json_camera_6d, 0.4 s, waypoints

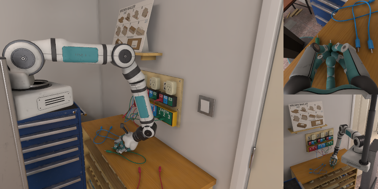R -138 316 1047, -71 54 45, 70 51 50, 15, tips 0 -18 147, 17 -5 147, 5 7 144, 12 -17 93, -10 -3 144. Camera 593, 2 -97 -26
{"arm": {"position": [-0.138, 0.316, 1.047], "rotation": [-0.034, -0.670, 0.742, 0.701, 0.513, 0.496], "gripper": 0.015, "thumb": [0.000, -0.018, 0.147], "index": [0.017, -0.005, 0.147], "middle": [0.005, 0.007, 0.144], "ring": [0.012, -0.017, 0.093], "little": [-0.010, -0.003, 0.144]}}

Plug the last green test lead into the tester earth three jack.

{"arm": {"position": [-0.138, 0.305, 1.044], "rotation": [-0.035, -0.670, 0.742, 0.701, 0.512, 0.496], "gripper": 0.013, "thumb": [0.000, -0.018, 0.147], "index": [0.017, -0.005, 0.147], "middle": [-0.003, 0.001, 0.137], "ring": [0.013, -0.017, 0.093], "little": [-0.003, 0.002, 0.140]}}
